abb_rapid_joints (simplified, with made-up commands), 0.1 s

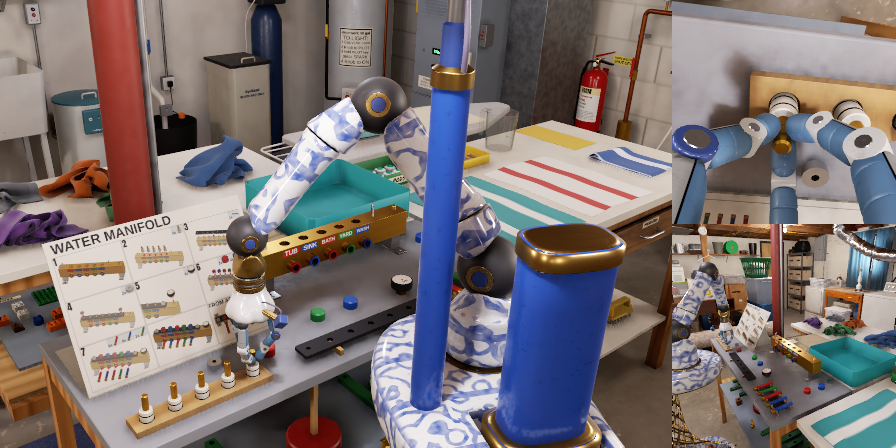R joints -47 35 29 112 -25 40 1, 206 401 59, 0 0 -100, -1 100 0, 7, tips 0 -12 146, 9 5 146, -11 6 146. Torso joints 581. Base. Camera -935 529 856, 88 -22 -41, -24 -97 2
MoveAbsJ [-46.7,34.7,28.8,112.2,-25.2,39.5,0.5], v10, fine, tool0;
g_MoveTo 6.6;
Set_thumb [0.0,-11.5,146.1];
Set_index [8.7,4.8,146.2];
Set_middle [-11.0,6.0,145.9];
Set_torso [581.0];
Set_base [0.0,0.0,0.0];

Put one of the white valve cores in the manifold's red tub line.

MoveAbsJ [-46.1,33.6,29.5,112.1,-24.4,40.7,-0.1], v50, fine, tool0;
g_MoveTo 0.0;
Set_thumb [0.0,-1.3,140.8];
Set_index [-4.8,-2.7,138.2];
Set_middle [2.0,-1.4,138.5];
Set_base [0.1,0.0,0.0];
